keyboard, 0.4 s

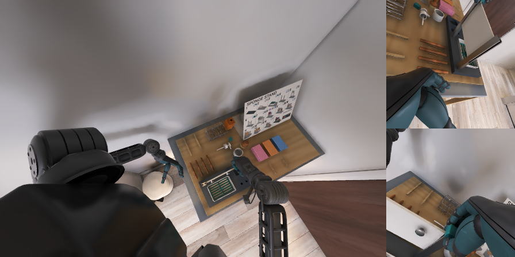R 220 675 72, 5 100 4, -38 -2 93, 8, tips 15 38 123, 23 61 124, 7 61 124, -10 43 55. L -113 773 25, 4 43 -90, -82 -50 -28, 96, tips 15 12 123, 21 -106 124, 4 -106 125, -13 -107 122. Base. Camera 886, 0 92 39, 100 0 0

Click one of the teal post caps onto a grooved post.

R> x8 thumb -5 -28 15 index 2 15 7 middle 0 12 6
